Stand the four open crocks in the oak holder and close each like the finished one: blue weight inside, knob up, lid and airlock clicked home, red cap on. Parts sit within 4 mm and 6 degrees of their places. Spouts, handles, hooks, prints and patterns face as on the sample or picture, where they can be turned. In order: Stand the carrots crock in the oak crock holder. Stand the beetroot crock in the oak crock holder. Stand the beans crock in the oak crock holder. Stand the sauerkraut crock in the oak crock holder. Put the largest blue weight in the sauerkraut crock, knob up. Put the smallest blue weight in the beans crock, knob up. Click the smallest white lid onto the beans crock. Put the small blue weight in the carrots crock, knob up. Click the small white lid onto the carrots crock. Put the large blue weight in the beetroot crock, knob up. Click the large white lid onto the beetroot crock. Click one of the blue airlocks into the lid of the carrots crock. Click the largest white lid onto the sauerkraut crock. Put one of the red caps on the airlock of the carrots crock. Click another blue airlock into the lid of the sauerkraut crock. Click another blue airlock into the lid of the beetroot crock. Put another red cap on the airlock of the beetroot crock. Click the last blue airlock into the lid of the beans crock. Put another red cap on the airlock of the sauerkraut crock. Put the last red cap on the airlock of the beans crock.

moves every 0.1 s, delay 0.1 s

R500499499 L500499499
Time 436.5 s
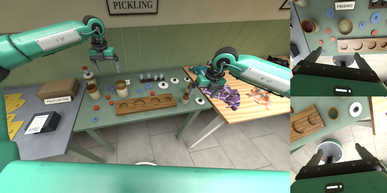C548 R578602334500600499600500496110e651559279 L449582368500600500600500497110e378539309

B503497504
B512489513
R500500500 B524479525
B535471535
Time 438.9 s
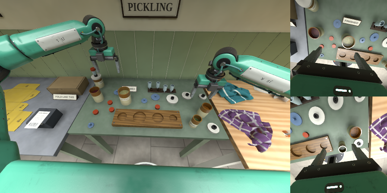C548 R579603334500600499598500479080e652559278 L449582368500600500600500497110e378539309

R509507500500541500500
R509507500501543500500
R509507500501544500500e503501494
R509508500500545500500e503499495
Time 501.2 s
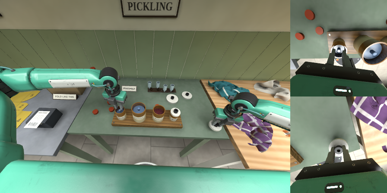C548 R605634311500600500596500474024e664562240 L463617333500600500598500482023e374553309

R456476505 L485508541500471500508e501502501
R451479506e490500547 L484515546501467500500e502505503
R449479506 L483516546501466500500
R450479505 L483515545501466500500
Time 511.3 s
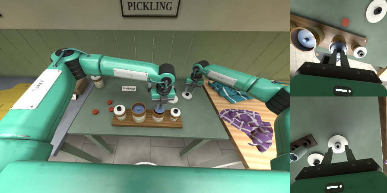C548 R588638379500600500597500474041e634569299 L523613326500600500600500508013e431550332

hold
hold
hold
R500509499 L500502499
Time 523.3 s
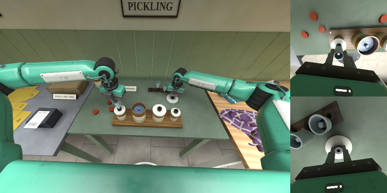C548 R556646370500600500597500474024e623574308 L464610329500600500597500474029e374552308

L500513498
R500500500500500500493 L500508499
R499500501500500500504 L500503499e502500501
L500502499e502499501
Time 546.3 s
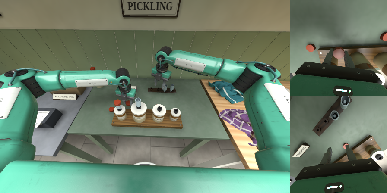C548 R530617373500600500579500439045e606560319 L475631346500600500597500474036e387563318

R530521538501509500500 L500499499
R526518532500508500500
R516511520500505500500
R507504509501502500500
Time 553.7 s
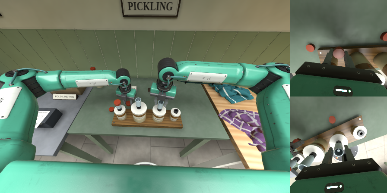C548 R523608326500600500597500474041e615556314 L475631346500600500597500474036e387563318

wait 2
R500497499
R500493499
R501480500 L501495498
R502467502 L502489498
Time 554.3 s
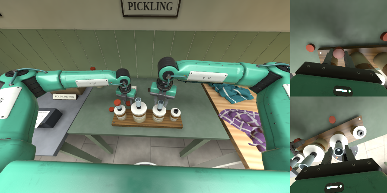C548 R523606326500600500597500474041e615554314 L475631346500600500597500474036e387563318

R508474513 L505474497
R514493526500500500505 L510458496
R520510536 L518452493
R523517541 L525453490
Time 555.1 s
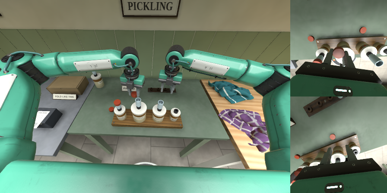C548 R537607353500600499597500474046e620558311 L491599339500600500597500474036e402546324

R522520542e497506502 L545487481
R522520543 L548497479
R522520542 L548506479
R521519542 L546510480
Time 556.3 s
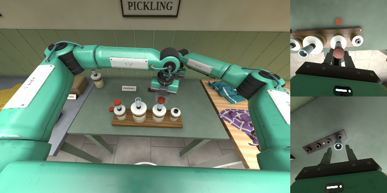C548 R557626391500600500597500474046e612565316 L523598326500600500597500474036e431545331

hold
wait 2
R498498499 L498500499
hold
hold
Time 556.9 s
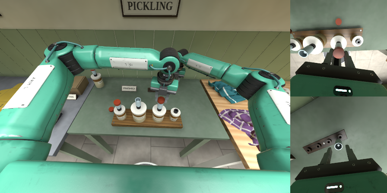C548 R557626391500600500597500474046e612565316 L523598326500600500597500474036e430545331

hold
R499506499 L499501499
R499514499 L499503499
R499519499 L499504499
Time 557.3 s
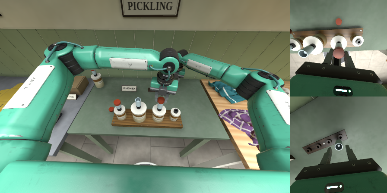C548 R557629391500600500597500474046e612566316 L523599326500600500597500474036e430545331

R500519499 L499504499
R500514498 L499505499
R499507499 L499506499
R499502499
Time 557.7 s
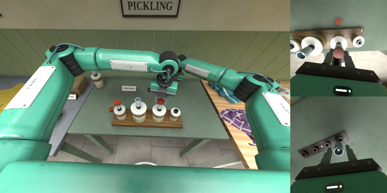C548 R557635391500600500597500474046e611569316 L523602326500600500597500474036e430547332

L499501499
hold
hold
R499499499500500500476 L499505499
L499509499
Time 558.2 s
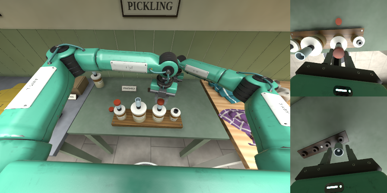C548 R557636391500600500597500474033e611569316 L523603326500600500597500474036e430547332

L499511499
L499510499
L499507499
L499503499
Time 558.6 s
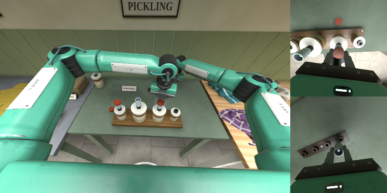C548 R557636391500600500597500474028e611570316 L523604327500600500597500474036e430548332

R500500500 L499502499
hold
hold
L499499499
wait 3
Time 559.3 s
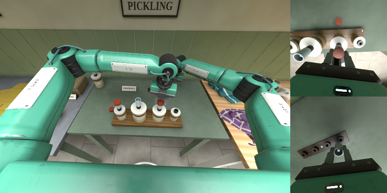C548 R557636391500600500597500474028e611569316 L523604326500600500597500474036e430548332

L499499499500500500513
hold
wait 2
R499498499 L500498499
R499493499 L500495499
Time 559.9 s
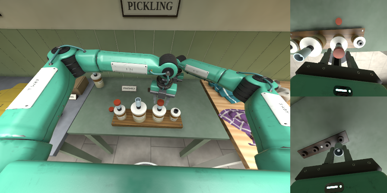C548 R557636391500600500597500474028e611569316 L523604326500600500597500474049e430548332

R499482498 L498486499
R499467495 L494472500500498500500
R497458487 L485467502500492500500
R495461473 L470479505500483500500
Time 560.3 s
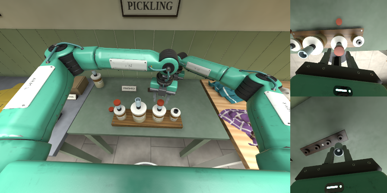C548 R557626389500600500597500474028e614564314 L521595327500600500597500477049e427543330

R494468461 L456493509500476500504
R493472455 L449500511500473500500
R493474452 L448502511500472500500
R493475451 L448504511500471500500e452502483
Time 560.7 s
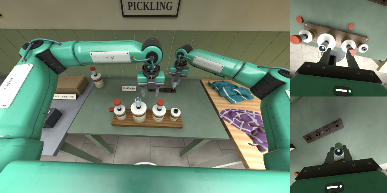C548 R554613373500600501597500474028e624559308 L503593331500600500599500512053e407543326

R493476450 L447505512500471501500e452502480
R492481449 L447507511500471501500e454504478
R492488448 L448508511500472500500
R492494447 L449509512500472500500
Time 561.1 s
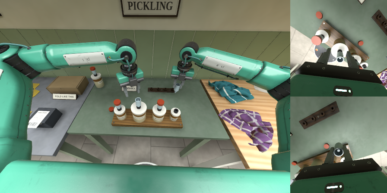C548 R552604352500600501597500474028e631556303 L480595336500600500585500553053e387544316

R493500446e512500489 L452514511500473501500
R493506449e510501491 L459523508500477501500
R494509456e508502493 L465533507500481500500
R496508472 L471541506500484500500
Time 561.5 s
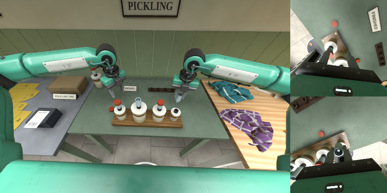C548 R549605331500600501597500474028e636556298 L461604341500600500559500580053e373550307

R498505487 L474545506500485501500
R499502495 L475545506501486501500
L475545505501486500500e488516488
L476542504500487500500
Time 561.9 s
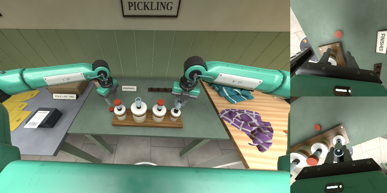C548 R548606325500600500597500474028e636556298 L449623344500600500540500592053e367558301

L479535504500489500500
L487522502501493500500
L495509500501497500500
L499502499
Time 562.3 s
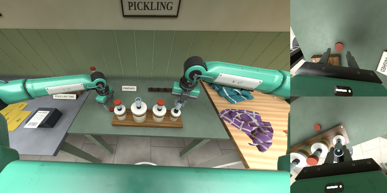C548 R548606325500600500597500474028e637556298 L442636346500600500527500596053e364563298

hold
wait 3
R501500499 L501499499
R502500499 L502499499
L502499499
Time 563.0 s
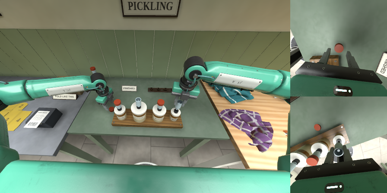C548 R548607325500600500597500474028e637556298 L442637346500600500526500596053e364563298

hold
hold
R500502499 L500507500
R500504499 L500515500
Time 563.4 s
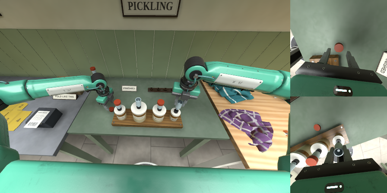C548 R548607325500600500597500474028e637557298 L442637346500600500526500596053e364563299

R500506499 L500521500
R500507499 L500521500
R500512499 L500516499
R500516499 L500508499500500500477
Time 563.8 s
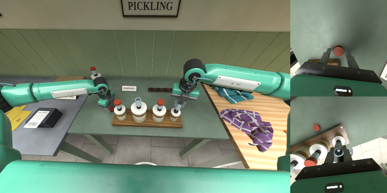C548 R548610325500600500597500474028e637559298 L442646346500600500526500596053e366567299

R500516499 L500503499
R500513499
R501509499 L501501500
R501504499
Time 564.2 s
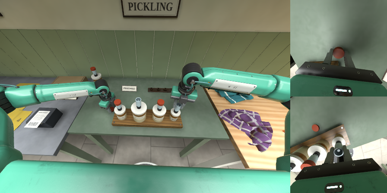C548 R548613326500600500597500474028e637560299 L442648347500600500526500596036e366568301

R501503499 L501501500500500500493
L500501499500500500504
hold
hold
hold
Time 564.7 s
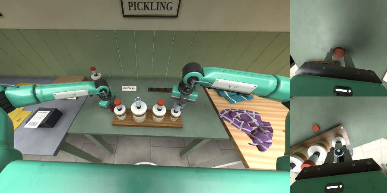C548 R548613326500600500597500474028e637560298 L442647347500600500526500596036e366568300

hold
R500499499
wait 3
R500500499500500500513
hold
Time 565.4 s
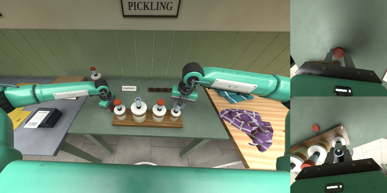C548 R548612326500600500597500474030e637560298 L442647346500600500526500596036e366567300

hold
hold
R500498499 L500498499
R500495499 L500493499
R500487499 L501481499500501500500
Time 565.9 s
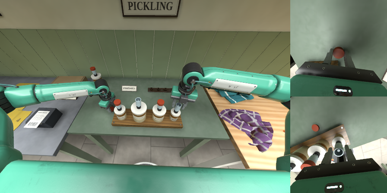C548 R548612325500600500597500474041e637559298 L442646346500600500526500596036e366567299

R499473500500499500500 L503464498500503500500
R495470505500494500500 L508451496500508500500
R487484514500485500500 L514447492500516500500
R479504523500477500511 L520448490500522500500e507477508
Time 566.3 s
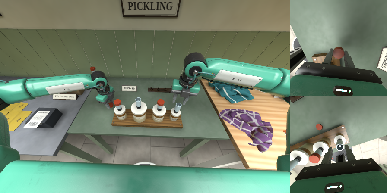C548 R545603329500600500599500485041e634555301 L446628345500600500539500592036e365560300

R475520528500473500500 L522449490500524500500
R474528529501471500500 L523449489500525500500
R474532528501471500500 L523449488500525500500
R476534526501473500500 L524450488500526500500
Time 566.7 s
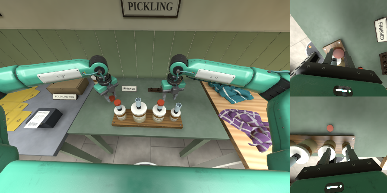C548 R534614341500600499596500526052e622561310 L455606340500600500570500572036e370551304

R479538523501476500500 L526453487499528500500e519477514
R482541520501480500500e478518512 L530461486499532500500
R487542514501485500500 L535476484500538500500
R492537509501490500500 L539491481500543500500
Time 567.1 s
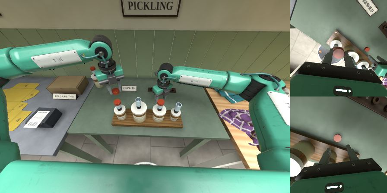C548 R526631350500600500584500554052e612569316 L468589334500600500595500530036e379542310

R497524504 L540503481500543500500
R500511500 L535508483500538500500
L522508488500525499500e519504512
R500500498500500500500 L510504494500512499500
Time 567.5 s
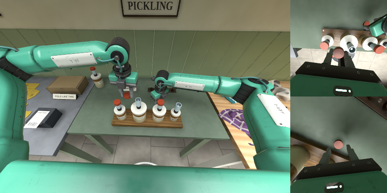C548 R525638351500600500582500557052e611572316 L482592328500600500597500477036e390544318

hold
L500500499
hold
hold
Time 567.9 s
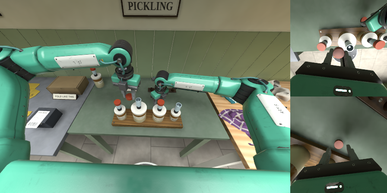C548 R525638351500600500582500557052e611572316 L483593327500600500596500474036e391544319

R500507499
R500515500
R500521500
R501521499
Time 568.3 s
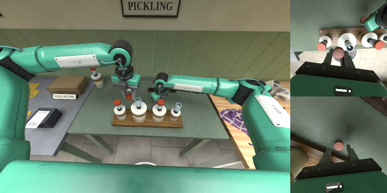C548 R525644351500600500582500557052e610575316 L483593327500600500596500474036e391544319

R501516499
R500508499
R499503499
hold
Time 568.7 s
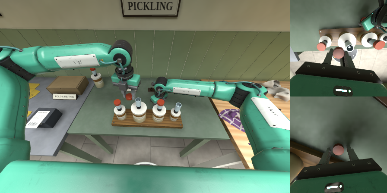C548 R525649351500600500582500557052e610577315 L483593327500600500597500474036e391544319

hold
R500499499500500500477
hold
hold
hold
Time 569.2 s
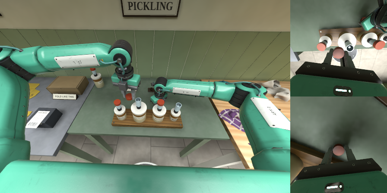C548 R525649351500600500582500557036e610578315 L483593327500600500597500474036e391544319

hold
R500499499500500500493
R500499499500500500504
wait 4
R501495499
R501488499
R500472499
R500458498
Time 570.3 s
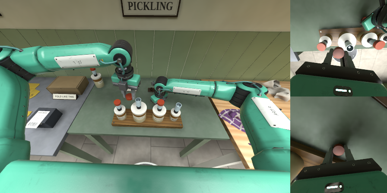C548 R525645351500600500582500557036e610575315 L483593327500600500597500474036e391544319

R504452495500501500500
R508452491500503500500
R513453485500506500500
R517455480500508500500 L501499499
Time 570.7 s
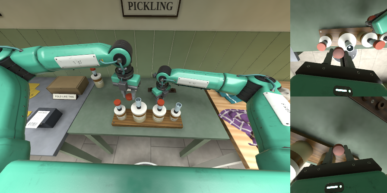C548 R528625348500600500584500554036e616565314 L483593327500600500597500474036e391544319

R518457478500508500500 L504499499
R519457477499508500500 L509499499
R521464475499509500500 L520501499
R524473472499511500500 L528503499
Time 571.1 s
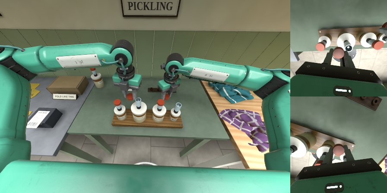C548 R536606339500600500590500544036e625557308 L486593328500600500597500474036e395544321

R527490470500512500500e526492478 L523504499
R528502469500512500500 L512502499
R519506477499508500500 L503500499
R508504488499504500500
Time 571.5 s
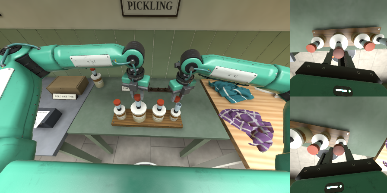C548 R547603327500600501596500528036e635555298 L493594327500600500597500474036e401544324

R502503496
hold
hold
hold
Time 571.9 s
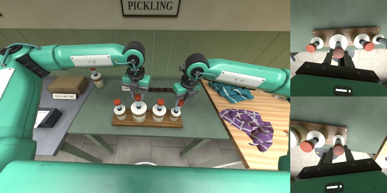C548 R548604325500600500597500526036e637555297 L493594328500600500597500474036e401544324

hold
hold
R499499499 L499500499
R498499499 L498500499
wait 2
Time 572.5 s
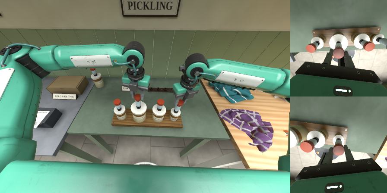C548 R548604325500600500597500526036e636555298 L493594328500600500597500474036e400544324

hold
R500501499 L500501499
R500504499 L500504499
R500505499 L500505499
R499504499 L500504499
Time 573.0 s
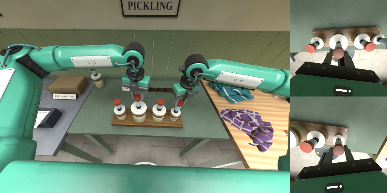C548 R548605325500600500597500526036e636556298 L493595328500600500597500474036e401545324

R499505499 L499505499
R499505499 L499506499
R500503499
hold
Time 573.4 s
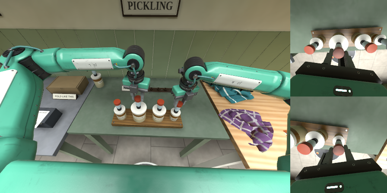C548 R548607326500600500597500526036e636557298 L493597328500600500597500474036e401546324

hold
hold
R499505499 L500505499
R499509499 L500510499
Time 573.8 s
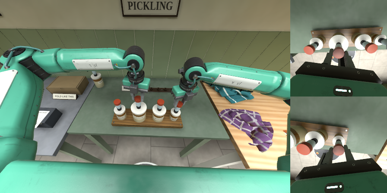C548 R548608326500600500597500526036e636558298 L493598328500600500597500474036e401546324

R500512499 L499512499
R500510499 L499510499
R500506499 L499506499e500501500
R500502500 L499502499
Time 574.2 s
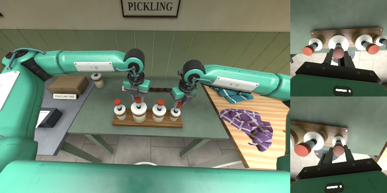C548 R548610326500600500597500526036e636559299 L493600329500600501597500474036e401547325

R500501499 L499501499
hold
hold
R499501499
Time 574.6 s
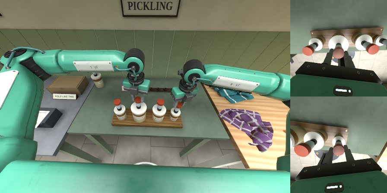C548 R548610326500600500597500526036e636559298 L493600328500600500597500474036e400547324

R500499499500500500500 L499499499500500500500
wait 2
R499499499
R499499499500500500513 L500499499500500500513
hold
